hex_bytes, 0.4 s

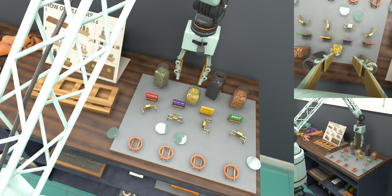R 214 701 679, -1 100 0, -96 -1 29, 84. Base. Camera 1656, 3 78 62, 100 -4 0

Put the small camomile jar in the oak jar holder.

8AE72975780C7F482A853800800800
